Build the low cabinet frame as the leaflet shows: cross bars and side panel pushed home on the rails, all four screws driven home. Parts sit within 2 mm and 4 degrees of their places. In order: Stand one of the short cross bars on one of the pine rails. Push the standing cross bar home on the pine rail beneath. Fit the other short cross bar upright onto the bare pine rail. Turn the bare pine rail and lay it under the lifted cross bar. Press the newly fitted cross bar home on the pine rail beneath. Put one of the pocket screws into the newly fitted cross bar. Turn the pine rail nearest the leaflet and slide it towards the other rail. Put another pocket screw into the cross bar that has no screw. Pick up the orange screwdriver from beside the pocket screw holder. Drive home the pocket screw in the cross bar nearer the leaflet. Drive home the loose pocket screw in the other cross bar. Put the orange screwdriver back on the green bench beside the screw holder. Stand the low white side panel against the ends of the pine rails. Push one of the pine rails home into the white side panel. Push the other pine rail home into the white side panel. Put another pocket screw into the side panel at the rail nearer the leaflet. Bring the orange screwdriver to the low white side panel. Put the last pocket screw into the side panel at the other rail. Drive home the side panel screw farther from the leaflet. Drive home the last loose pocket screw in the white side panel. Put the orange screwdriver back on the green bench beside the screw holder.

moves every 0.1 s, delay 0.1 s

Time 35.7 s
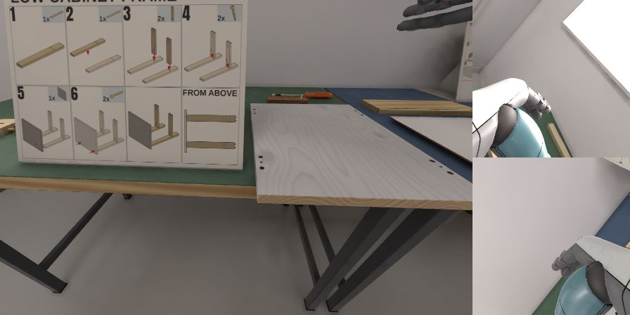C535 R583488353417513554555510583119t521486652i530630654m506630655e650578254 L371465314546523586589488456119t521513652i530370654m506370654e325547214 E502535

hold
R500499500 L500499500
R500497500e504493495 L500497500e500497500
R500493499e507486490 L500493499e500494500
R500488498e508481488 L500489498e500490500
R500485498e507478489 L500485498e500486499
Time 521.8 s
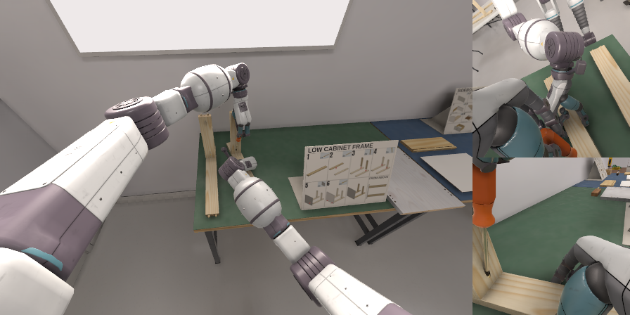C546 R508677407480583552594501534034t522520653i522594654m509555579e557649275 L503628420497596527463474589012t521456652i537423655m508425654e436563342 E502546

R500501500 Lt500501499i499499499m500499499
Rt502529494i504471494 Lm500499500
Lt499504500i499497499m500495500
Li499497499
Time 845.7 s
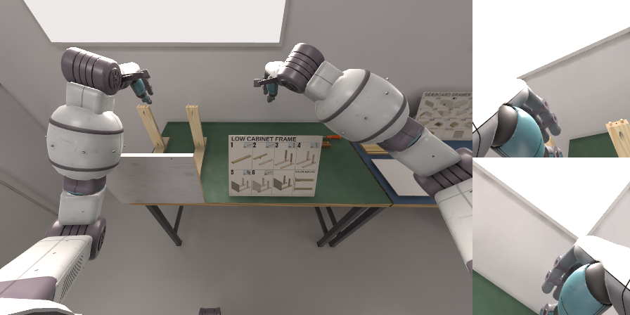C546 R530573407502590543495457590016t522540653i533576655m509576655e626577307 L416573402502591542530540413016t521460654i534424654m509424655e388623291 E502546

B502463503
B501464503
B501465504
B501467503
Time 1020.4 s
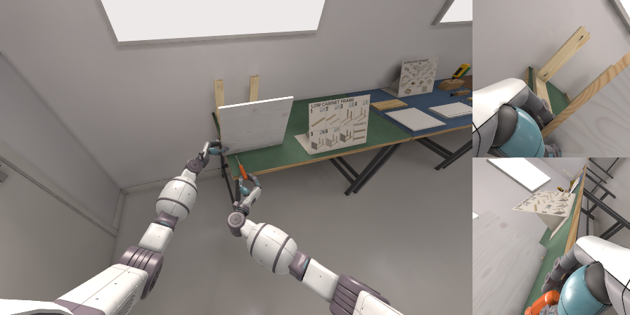C546 R511679388470502595595511529012t521538653i533572654m508569654e581652257 L483669434588524540541500409012t522457652i534426655m508424654e426648277 E502546

R499499502487502539500
R499499502487501539500
R498499502488501537500e504502490
R499498502492501525500
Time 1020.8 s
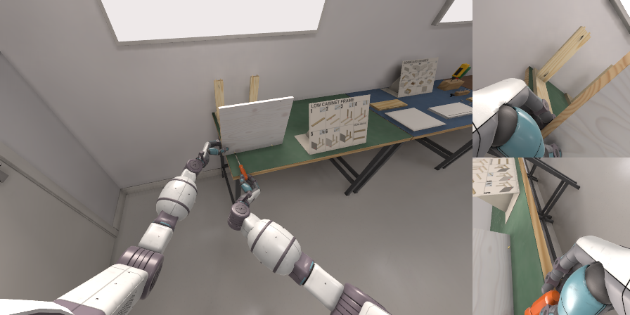C546 R510679388471503596575562521012t521538653i533572654m508569654e581654250 L483669434588524540541500409012t522457652i534425655m510424654e426648276 E502546

hold
hold
hold
R500499502503499487500
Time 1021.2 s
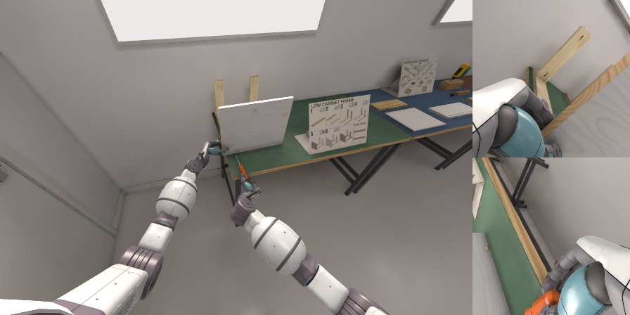C546 R510679388471503596560578516012t521538653i533572654m508569654e582654249 L483669434588524540541500409012t522457652i534425655m510424654e426648276 E502546

R501500502507499476500
R500501501508499475500
R500501500506499482500t503522493i498485494m500494497e499498507
R500500500503500490500t500508498i499495498m500498499
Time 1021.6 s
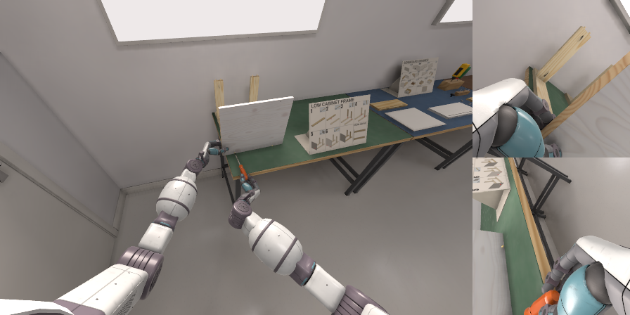C546 R510679388471503596576561521012t523538653i533573654m508568654e581654250 L483669434588524540541500409012t522457652i534426655m510424654e426648276 E502546

Rt499500500i500499500m500501500
R500500500500500499500t499499500i499500500
Rt499499500i499500500m500502500
Rt499499500
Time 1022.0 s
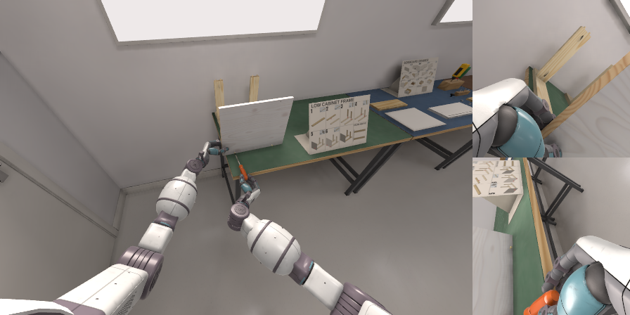C546 R510679388471503596582553523015t523536653i533575655m508569654e581653252 L483669434588524540541500409012t522457652i534426655m510425654e426648276 E502546

Rt499498500i500502500m500504500
Rt499494500i501507500m500510500
Rt499494500i501510500m500516500
Rt499497500i501507500m500511500
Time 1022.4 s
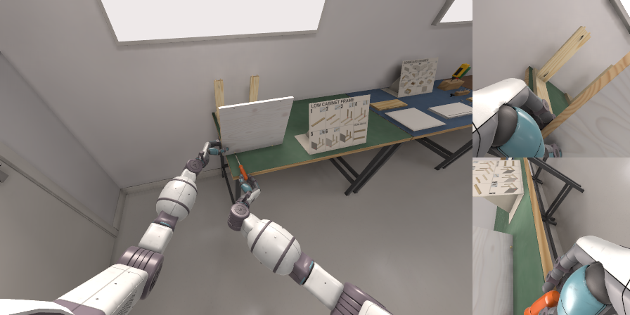C546 R510679388471503596582553523022t522533653i533577655m509573654e581653252 L483669434588524540541500409012t522458652i534426655m510425654e426648276 E502546

Rt500501500i500502500
Rt500503500
R500500499501500497500t500501500i500501500m500501500
R502500495507499479500t500496500i500505500m500505500
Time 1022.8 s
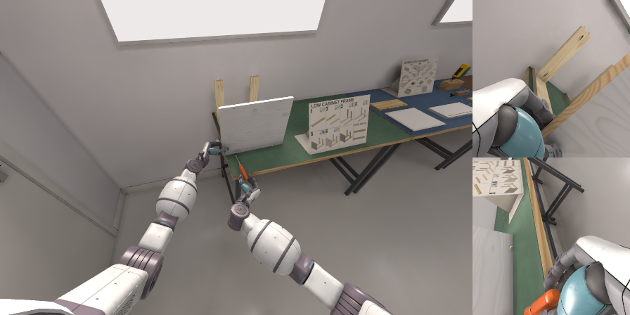C546 R510679388471504596582553523032t522531653i533583654m509584654e581653252 L483669434588524540541500409012t522458652i534426655m510425654e426648276 E502546

R503500491513498459500t500494500i500507500m500506500e504496510
R504500489516498448500e508494514
R504498489518498446500e510492517
R504499488518498446500e512491516
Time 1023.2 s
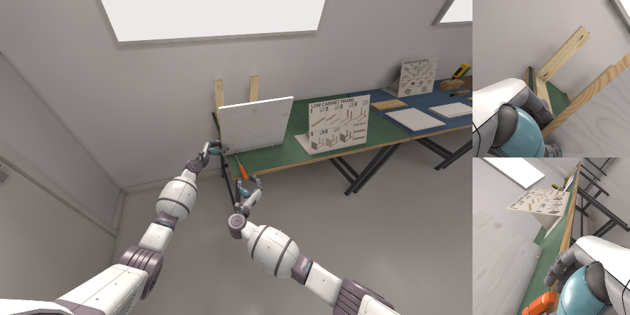C546 R511679384471504596596498529043t521526654i533590655m509590654e583652255 L483669434588524540541500409012t522458652i534426655m510425654e426648276 E502546

R504499489518498446500e516488517
R503499493518497446500e517486520
R502500498518497446500e519484522
R501500501518497445500
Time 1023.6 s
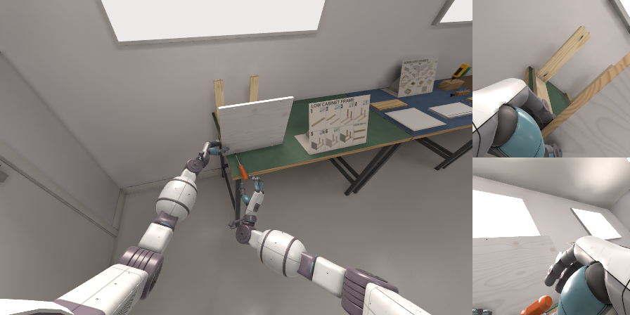C546 R513679380471503596565428522044t521526653i533590655m509590654e588648261 L483669434588524540541500409012t522458652i534426655m510425654e426648276 E502546

R500500500517497445500e528479523
R501499500517497446500
R502499501517497446500e538470521
R501500500517497445500
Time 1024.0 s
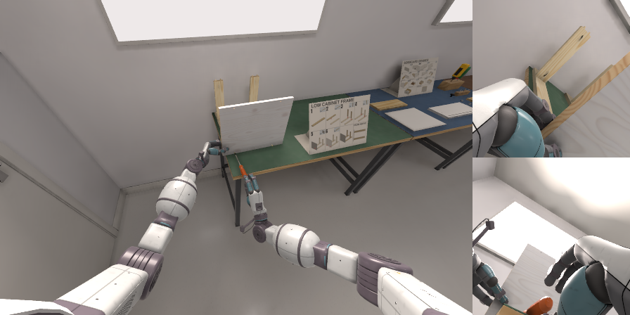C546 R512679380472502596497400502044t521526653i533590655m509590654e598640269 L483669434588524540541500409012t522458652i534426655m510425654e426648276 E502546

R501499501517497445500
R501500500516497445500e543461513
R501499500516497445500
R501499500516497445500
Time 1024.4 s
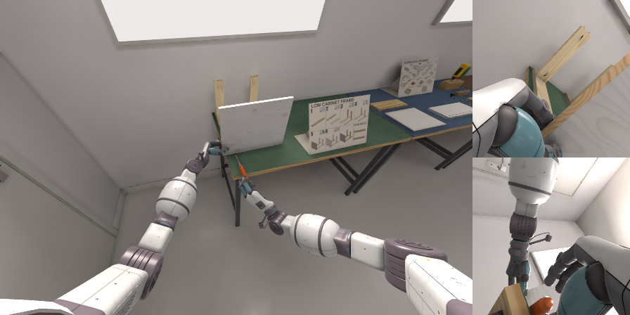C546 R512679381472501596429432480044t521526653i533590655m509590654e614628275 L483669434588524540541500409012t522458652i534426655m510425654e426648276 E502546

R501500499515497445500e535466504
R501499499515497447500
R500499499514497449500
R500500498511498456500
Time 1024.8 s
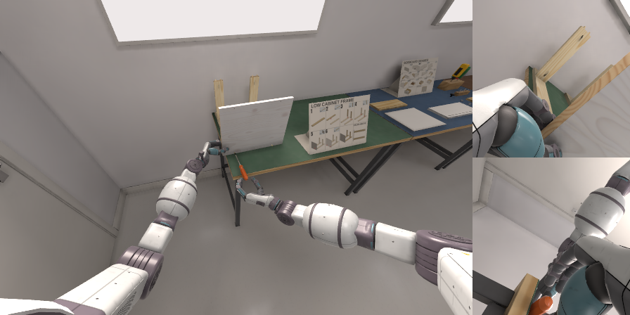C546 R513680381471500596404503471044t521526653i533590655m509590654e627616276 L483669434588524540541500409012t522458652i534426655m510425654e426648276 E502546

R499499499509499465500
R499499498508499471500
R499499499508499471500
R500500499510499464500
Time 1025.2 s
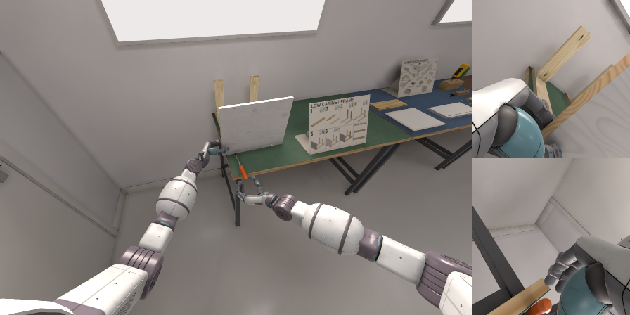C546 R512679380470501595419552474044t521526653i533590655m509590654e627623264 L483669434588524540541500409012t522458652i534426655m510425654e426648277 E502546

R501501500513500456500
R502501500516501450500 L501500499
R501500501517502448500 Lt504475491m498515493
R500500500517502447500
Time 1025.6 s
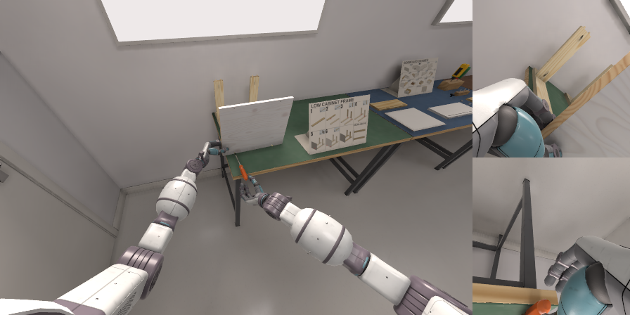C546 R513680380468501595466593488044t521526653i533590655m509590654e616637253 L483669434588524540541500409012t522458652i534426655m510425654e426648277 E502546

R499500500517501446500
R498499500517501446500
R498499500518501446500
R496500503518501447500
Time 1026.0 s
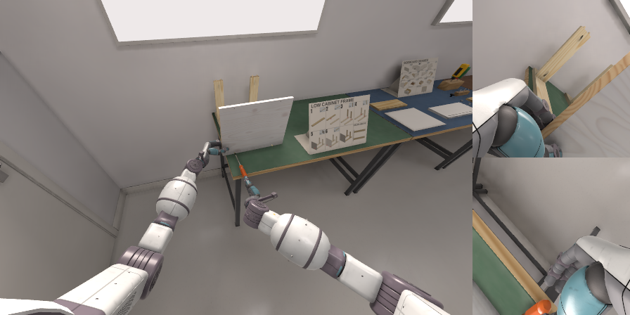C546 R513680380469502595539591511044t521526653i533590655m509590654e605642257 L483669434588524540541500409012t522458653i534426655m510425654e426648276 E502546

R495500507518501447500
R494500511518501447500
R494500511518500446500
R494501511518500446500
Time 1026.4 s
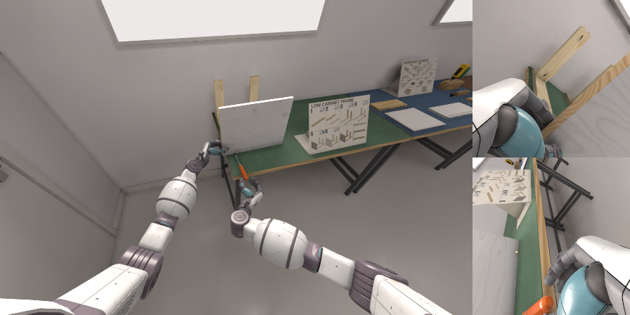C546 R512680383470501596589536527044t521526653i533590655m509590654e594644266 L483669434588524540541500409012t522458653i534426655m510425654e426648276 E502546

R495500511517500448500
R496501508512499463500
R498500504506499483500
hold
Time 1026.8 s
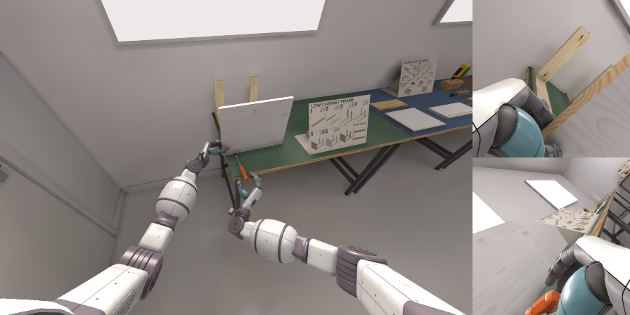C546 R511680387471501596592473528044t521526653i533590655m509590654e587642275 L483669434588524540541500409012t522458653i534426655m510425654e426648276 E502546

hold
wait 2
Rt500503500i500499500
Rt500507500i500496500m501496500
Ri500495500
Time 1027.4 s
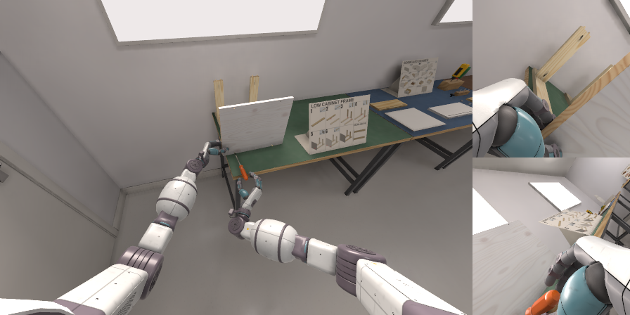C546 R511680387471500596592472528043t522527653i533590655m509590654e587642276 L483669434588524540541500409012t522458653i534426655m510425654e426648276 E502546

Rt500506500i500495500m500496500
Rt500505500i500495500m500495500
Rt500504500i500495500
Rt500504500i500495500m500496500
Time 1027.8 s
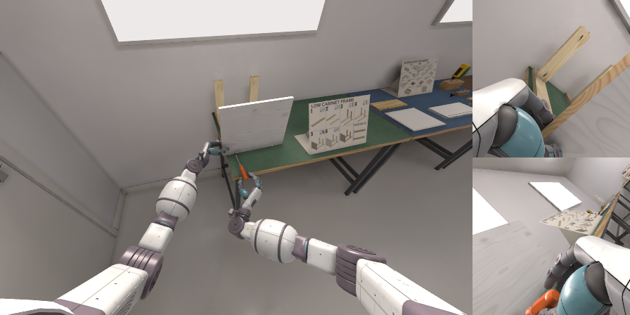C546 R511680387470500596592472528029t522534654i533584655m509584654e587642276 L483669434588524540541500409012t522458653i534426655m510425654e426648276 E502546

Rt500504500i500495500m500495500
Rt500505500i500495500
Rt500505500i500495500m500495500
Rt499500500i500499500m500495500
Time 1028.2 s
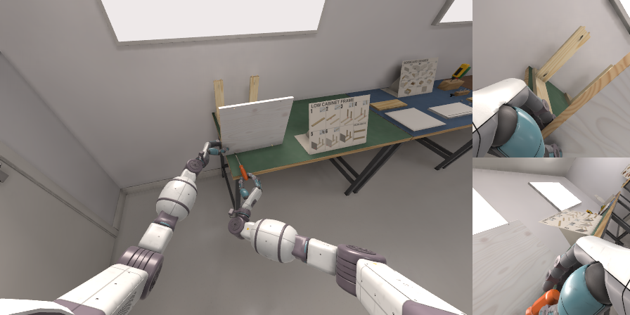C546 R511680387470500596592473528019t522539654i533578655m509579654e587642276 L483669434588524540541500409012t522458653i534426655m510425654e426648276 E502546

hold
Rm500495500
Rt501511497i500495499m500497499
Rt502521494i499490497m499494497
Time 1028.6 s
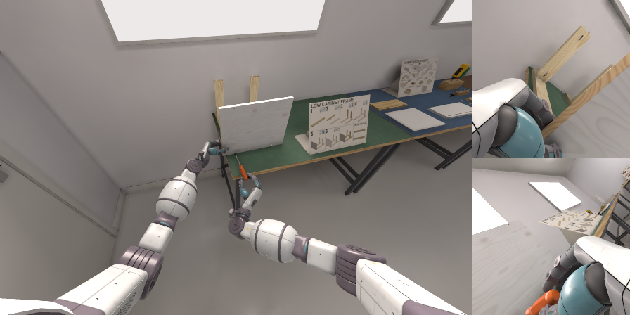C546 R511680387470500596592473528018t521538654i533578655m509575655e587642276 L483669434588524540541500409012t522458653i534426655m510425654e426648276 E502546

Rt502522493
Rt503522493i498489497m499492496
R499499501i498488496
R499499503500500501500t503521493
